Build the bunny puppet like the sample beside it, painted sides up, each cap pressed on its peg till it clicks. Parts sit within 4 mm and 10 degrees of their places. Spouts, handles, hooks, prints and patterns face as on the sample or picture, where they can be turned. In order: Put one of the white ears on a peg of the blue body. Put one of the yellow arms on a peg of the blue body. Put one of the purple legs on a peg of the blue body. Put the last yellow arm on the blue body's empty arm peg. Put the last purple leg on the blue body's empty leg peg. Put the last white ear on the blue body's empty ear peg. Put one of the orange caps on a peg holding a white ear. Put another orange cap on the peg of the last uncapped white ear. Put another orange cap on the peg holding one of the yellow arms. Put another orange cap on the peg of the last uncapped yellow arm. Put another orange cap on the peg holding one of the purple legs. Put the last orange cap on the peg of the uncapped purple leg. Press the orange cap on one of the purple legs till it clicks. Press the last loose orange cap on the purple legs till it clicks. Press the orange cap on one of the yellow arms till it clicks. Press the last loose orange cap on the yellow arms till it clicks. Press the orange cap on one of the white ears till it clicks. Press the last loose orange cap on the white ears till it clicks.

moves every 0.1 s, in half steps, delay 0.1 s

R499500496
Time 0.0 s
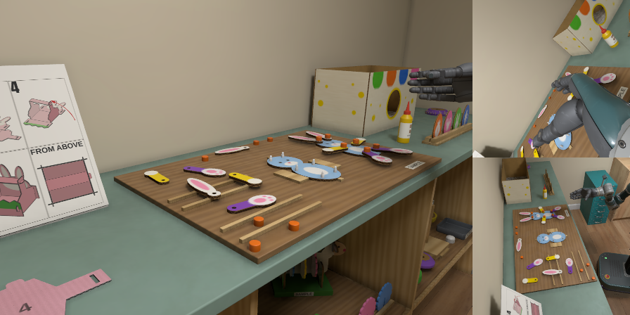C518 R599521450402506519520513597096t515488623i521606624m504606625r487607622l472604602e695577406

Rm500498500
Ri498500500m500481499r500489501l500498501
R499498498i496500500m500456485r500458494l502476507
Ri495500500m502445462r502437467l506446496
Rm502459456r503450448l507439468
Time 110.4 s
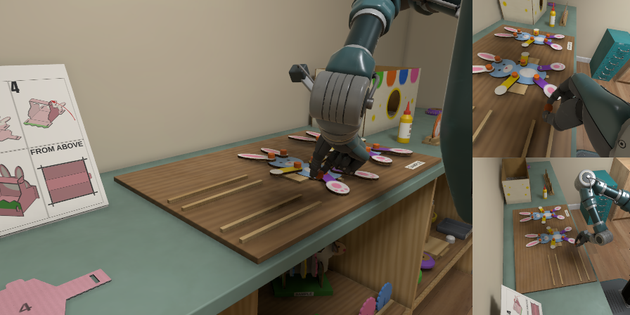C518 R543563424472587541583500556005t515533624i516561625m506544565r490542558l478541552e578474434

R552504594500512500500e629522521
R552508592502512499500e635554521
R552516592502512499500e635572514
R550520587502510499500e616572502
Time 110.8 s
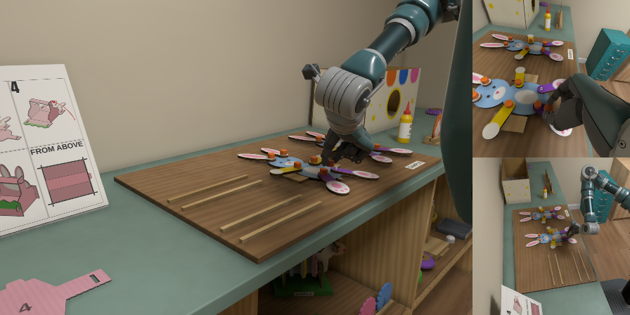C518 R554565444475587543587501549005t515533624i516561625m506545565r490542558l478541552e606483438

R539520567502508499500e583556496
R525516544e555542494
R511508522e526524496
hold
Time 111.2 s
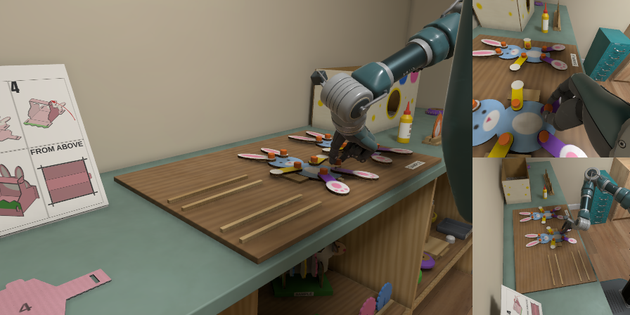C518 R560568456477587544589500546005t515533624i516561625m506545565r490542558l478541552e618492437

hold
R499500496
hold
hold
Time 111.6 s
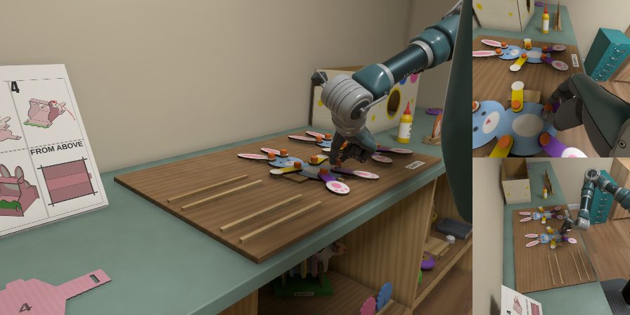C518 R560569456477587545589500546005t515533624i516561625m506545565r490542558l478541552e618492437

R499500498
R497502499
R496506499
R497508499
R499508498
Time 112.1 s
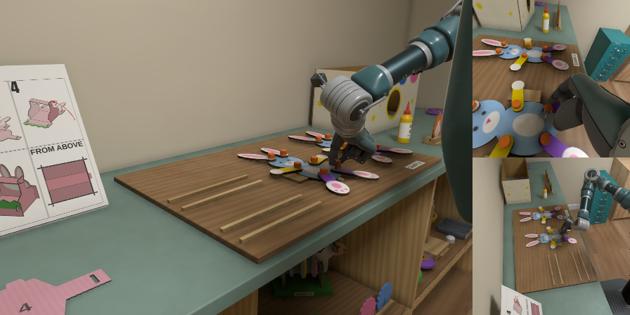C518 R560570456477586545589500546005t515533624i516561625m506545565r490542558l478541552e617492437

R499508496
R499506496
hold
hold
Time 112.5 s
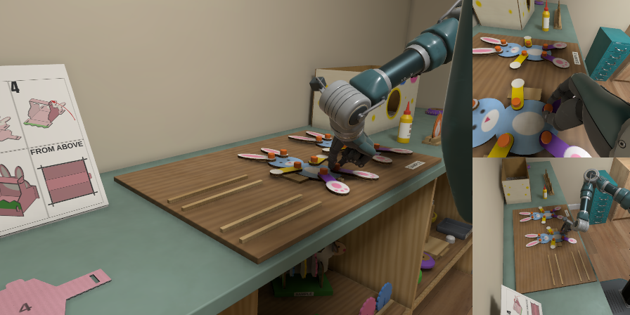C518 R560571456477586545589500546005t515533624i516561625m506545565r490542558l478541552e616493437

R499500498t500504499i500495499
R499502498t500502500i500498500
Rt500499500i500501500
Rt500499500i500501500
R499498498t500498500i500502500
Rt500497500i500503500
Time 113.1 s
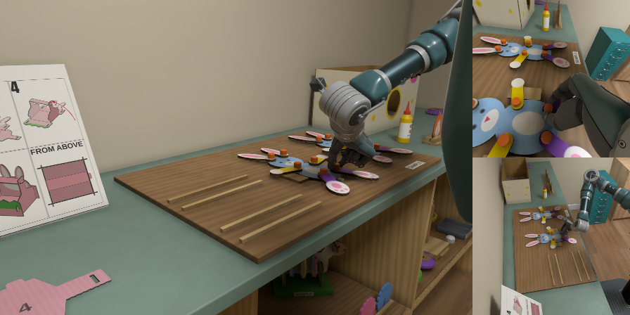C518 R559572456477587544589500546007t515531624i516563625m506545565r490542558l478541552e616493437

R499492498t500494500i500505500m500500501r500500501l500500501
R501488496t500494500m500500502r500498503
R501480496499494496500m500497505r500499506l501497503
R499476498497488492500i499502500m500498505l501498505
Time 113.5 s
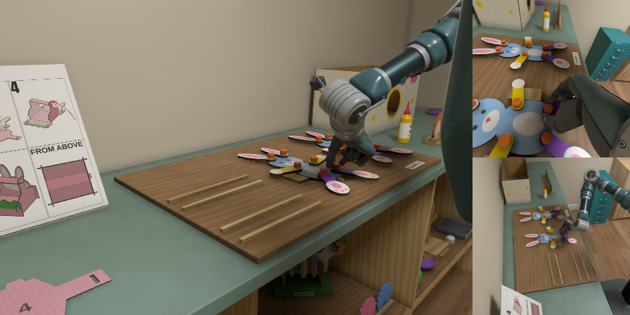C518 R559569456477587544588500547015t515525624i516568625m506544567r490540561l478540554e617492437

R500478500495476485500m500500503r500500504e523500492
R500484500492466475500m500500502e527506493
R499486498492458471500m500500502r500500502l500500502
R497486499494456468500m500500502e519500494
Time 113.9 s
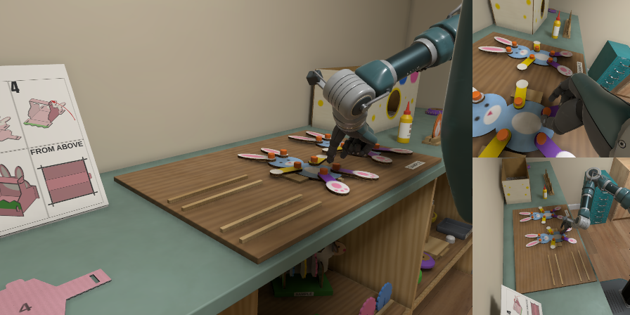C518 R560566456482592535575490566016t515525624i515570625m506542571r490540565l479539558e622492435

R495486497496456468500m500500502e517506494
R497488497499458466500e511502496
R498490494503460470500m500501502
R497490492505462471500
